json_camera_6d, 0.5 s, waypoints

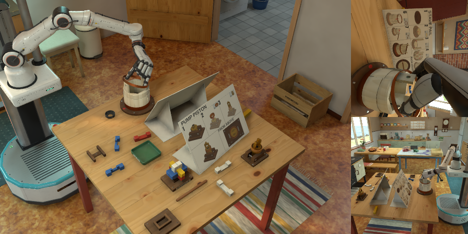R -221 -210 2139, -41 91 7, 80 39 -45, 74, tips 15 0 179, 18 129 181, 9 61 105, -14 57 94, -30 55 85. Base. Camera 1464, 0 -74 -68
{"arm": {"position": [-0.221, -0.210, 2.139], "rotation": [0.435, 0.122, 0.892, 0.804, 0.394, -0.446], "gripper": 0.074, "thumb": [0.015, 0.000, 0.179], "index": [0.018, 0.129, 0.181], "middle": [0.009, 0.061, 0.105], "ring": [-0.014, 0.057, 0.094], "little": [-0.030, 0.055, 0.085]}, "base": [0.000, 0.000, 0.000]}

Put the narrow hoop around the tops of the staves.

{"arm": {"position": [-0.225, -0.198, 2.148], "rotation": [0.429, 0.120, 0.895, 0.805, 0.398, -0.440], "gripper": 0.083, "thumb": [0.022, -0.004, 0.176], "index": [0.021, 0.138, 0.178], "middle": [0.008, 0.062, 0.105], "ring": [-0.014, 0.057, 0.094], "little": [-0.029, 0.056, 0.085]}, "base": [0.000, 0.000, 0.000]}
